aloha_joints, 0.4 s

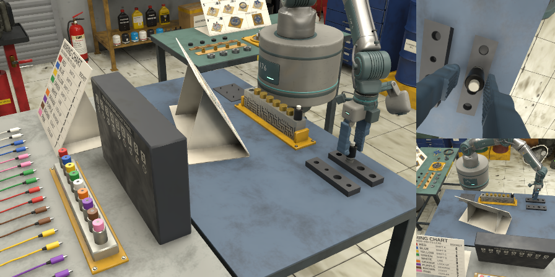R joints -68 61 69 0 50 -23, 290 634 65, -1 -1 -100, -100 0 1, 42. Torso joints 305. Base. Camera 1175 1394 726, -40 -77 -50, -88 47 -2
[-1.181, 1.071, 1.213, 0.003, 0.869, -0.393, 0.47, 0.305, 0.000, 0.000, 0.000]

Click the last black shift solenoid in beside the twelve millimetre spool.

[-1.178, 1.079, 1.209, 0.002, 0.862, -0.396, 0.47, 0.305, 0.000, 0.000, 0.000]
